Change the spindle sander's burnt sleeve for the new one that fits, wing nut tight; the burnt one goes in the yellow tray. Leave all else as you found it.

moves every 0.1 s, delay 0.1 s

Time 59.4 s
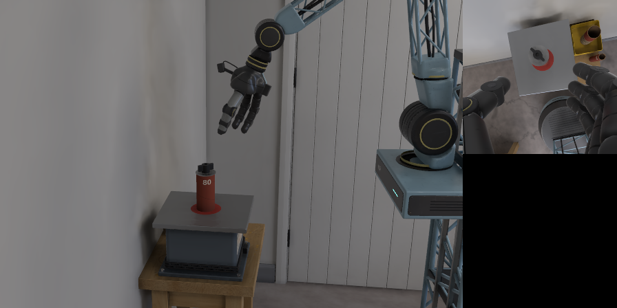C518 R501627690462592500532514594089t500443676i530556678m500555679r470556678e627504691

hold
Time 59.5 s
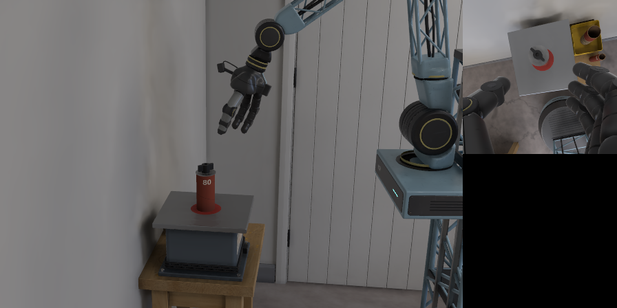C518 R501627690462592500532514594089t500443676i530556678m500555679r470556678e627504691

done
